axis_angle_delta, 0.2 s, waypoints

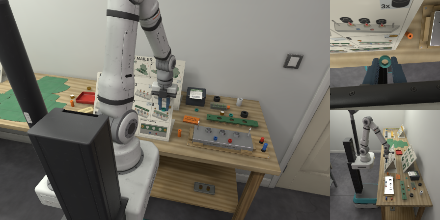R 369 -94 180, -1 0 -100, 2 -100 0, 23. Base. Camera -433 -249 734, 81 15 -57, 20 -98 3

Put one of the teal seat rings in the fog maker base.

position: 1.3 -10.8 -1.6; rotation: -0.25 -0.63 -0.73 1.2; gripper: 0.0
base: 0.0 0.0 0.0
